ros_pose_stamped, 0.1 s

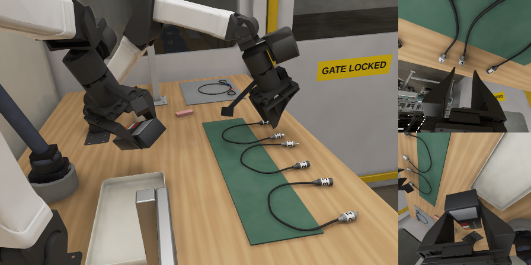R 221 -48 981, 34 23 -91, -70 -59 -41, 55. L 536 100 904, 47 9 -88, -19 98 0, 40. Camera 257 -609 1255, 11 89 -45, 99 -15 -6
right_pose: {position: {x: 0.2210, y: -0.0482, z: 0.9806}, orientation: {x: -0.884, y: 0.416, z: -0.110, w: 0.182}}
right_gripper: {position: 0.0550}
left_pose: {position: {x: 0.5360, y: 0.1000, z: 0.9041}, orientation: {x: -0.092, y: 0.965, z: 0.025, w: 0.245}}
left_gripper: {position: 0.0400}

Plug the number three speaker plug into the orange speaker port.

right_pose: {position: {x: 0.2210, y: -0.0482, z: 0.9806}, orientation: {x: -0.884, y: 0.417, z: -0.109, w: 0.182}}
right_gripper: {position: 0.0503}
left_pose: {position: {x: 0.5394, y: 0.0995, z: 0.9048}, orientation: {x: -0.093, y: 0.963, z: 0.024, w: 0.252}}
left_gripper: {position: 0.0401}
